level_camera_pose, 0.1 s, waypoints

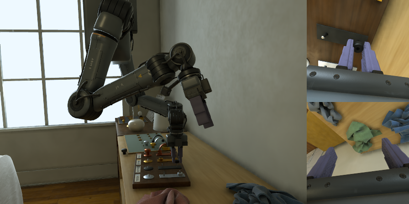R 141 121 653, 25 90 -36, 33 27 90, 94. L 101 385 1102, 0 100 0, 99 0 11, 21. Base. Camera 448, 0 9 100, 100 3 0
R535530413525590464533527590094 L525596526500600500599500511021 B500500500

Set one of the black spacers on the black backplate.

L525600526500600499599500511000
